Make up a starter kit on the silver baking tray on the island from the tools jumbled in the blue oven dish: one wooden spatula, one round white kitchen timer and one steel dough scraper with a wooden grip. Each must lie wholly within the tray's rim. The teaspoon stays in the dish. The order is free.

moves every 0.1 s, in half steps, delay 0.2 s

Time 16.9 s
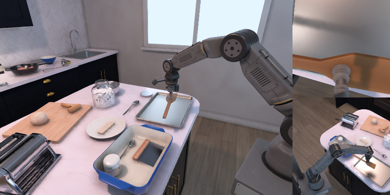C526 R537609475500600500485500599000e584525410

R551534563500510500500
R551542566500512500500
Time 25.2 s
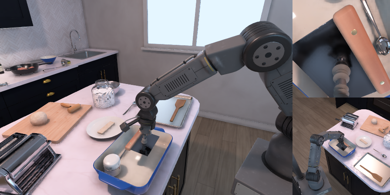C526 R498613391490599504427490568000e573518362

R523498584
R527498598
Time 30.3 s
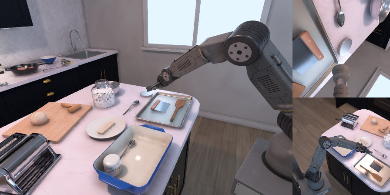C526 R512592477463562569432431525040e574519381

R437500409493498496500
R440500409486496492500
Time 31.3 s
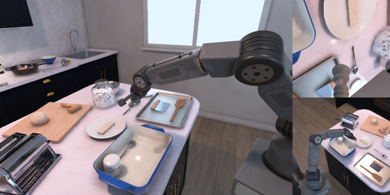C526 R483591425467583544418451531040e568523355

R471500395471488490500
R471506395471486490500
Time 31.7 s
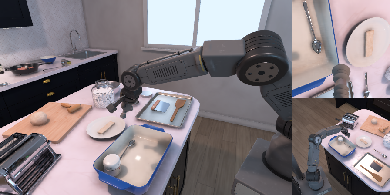C526 R476592398471594519411467530040e567524354

R475540406480490495500
R477558422484494496500
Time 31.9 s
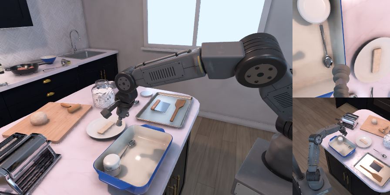C526 R474593390473596512409471529040e567524354

R482562443490496496500
R489552465
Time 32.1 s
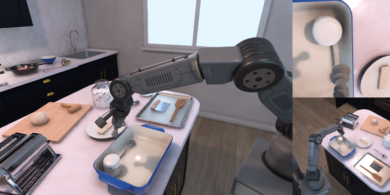C526 R471598380475597505408475528040e565527353

R495534485
hold
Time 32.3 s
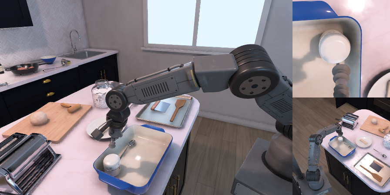C526 R470605375476597502407477528040e562530352

hold
hold
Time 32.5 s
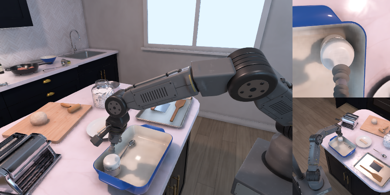C526 R469608373476597501407477528040e561532351

hold
R497510500498500493500
R496518502498500485500
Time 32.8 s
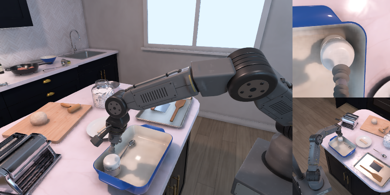C526 R469608373476597501407477528040e561532351

R494522503499500477500
R496522502499500475460
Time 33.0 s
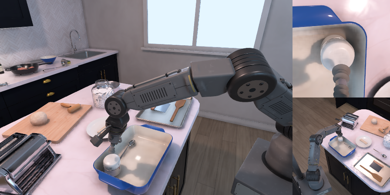C526 R469609373478598501406479528040e560533352

R497524500498500476500
R500524500499500480500
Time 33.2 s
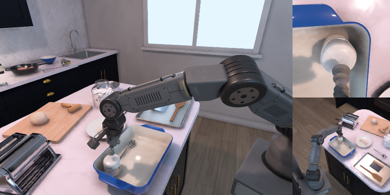C526 R469611374486599501405487528040e557538353

R501522499
R500518500
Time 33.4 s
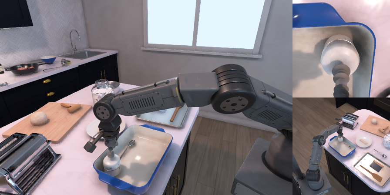C526 R468614374495600500404496528040e553544355

R500510500
hold
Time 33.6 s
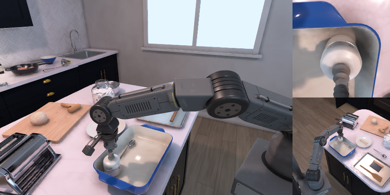C526 R468616374500600500404500528000e552547355

hold
R500496500
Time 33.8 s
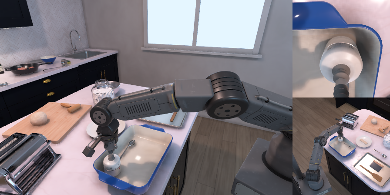C526 R468617374500600500404500528000e551547355

R500486500
R500468500
R500452500
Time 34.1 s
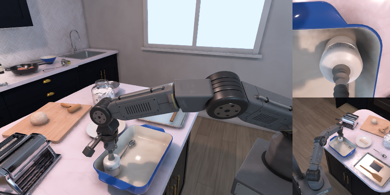C526 R468616374500600500404500528000e552547355

R500438500e507484498
R500434500
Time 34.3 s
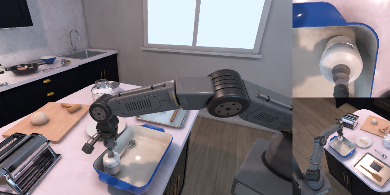C526 R468612374500600500404500528000e552546356

R500448500
R500464503
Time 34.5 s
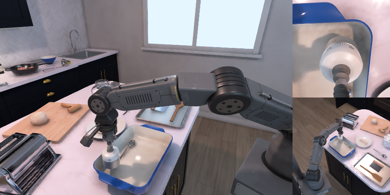C526 R468605374500600500404500528000e553544356

R500480500
hold
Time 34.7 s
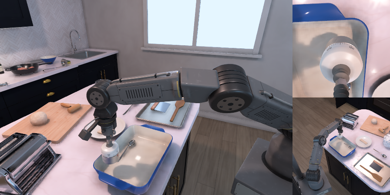C526 R468600374500600500404500528000e553543356

hold
hold
